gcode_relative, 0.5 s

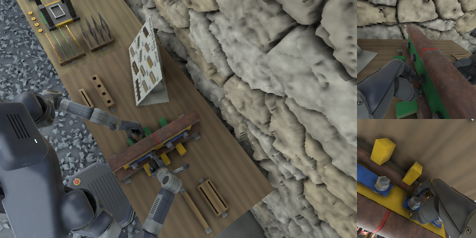R 411 -104 85, 0 98 -20, -1 -20 -98, 36, tips 15 21 124, 24 72 125, 6 72 125, -10 40 66, -22 39 59. L 397 2 89, 1 -70 -71, -100 -1 0, 9, tips 15 -30 124, 15 -65 125, 6 -43 74, -10 -40 66, -21 -39 60. Base. Camera 276 -395 1286, 27 30 -91, 83 -55 7

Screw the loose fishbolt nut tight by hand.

T1 G91 G1 X-0.6 Y-11.9 Z-2.1 A5.0 B-17.3 C0.2 S36.1
T2 G91 G1 X0.0 Y0.0 Z0.0 A0.0 B0.0 C0.0 S9.3
